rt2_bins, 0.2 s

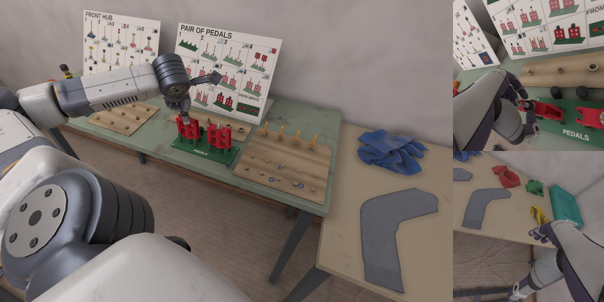R 425 -441 254, 0 0 -100, 100 0 0, 96, tips 15 -12 123, 21 106 124, 4 106 125, -13 107 122, -28 104 102. L 392 560 105, 0 -1 -100, -51 -86 1, 13, tips 17 -27 107, 17 -67 108, 6 -44 74, -10 -40 66, -21 -39 59. Base. Head 47 46. Camera 104 59 536, 47 51 -72, 74 -68 0

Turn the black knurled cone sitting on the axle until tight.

0 128 128 128 128 128 128 0 128 128 128 128 128 128 128 128 128 128 128 128 128 128 128 127 127 128 128 127 208 221 128 128 128 128 128 128 128 128 128 128 128 128 128 128 128 128 128 128 128 128
